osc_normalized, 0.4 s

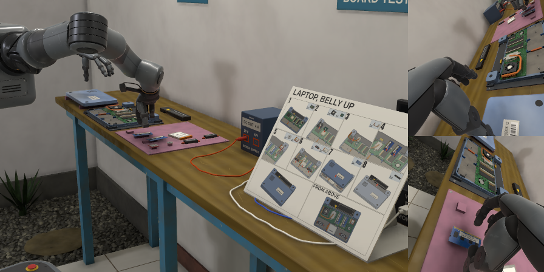R 437 -258 40, -1 0 -100, 48 88 -1, 20, tips 17 21 108, 26 71 109, 6 44 75, -13 40 67. L 590 319 124, 11 -24 -97, -38 89 -26, 96, tips 17 13 122, 29 -106 123, 6 -107 125, -18 -107 121. Base. Camera -518 -1682 490, 63 73 -27, 76 -65 0

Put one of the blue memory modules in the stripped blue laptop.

[-0.001, -0.009, -0.037, 0.000, 0.000, 0.000, 0.59, 0.000, 0.000, 0.000, 0.000, 0.000, 0.000, 0.000, 0.000, 0.000, 0.000, 0.000, 0.000, 0.000, 0.000, 0.000, 0.000, 0.000, 0.000, -1.00, 0.000, 0.000, 0.000, 0.000, 0.000, 0.000, 0.000, 0.000, 0.000, 0.000, 0.000, 0.000, 0.000, 0.000, 0.000]
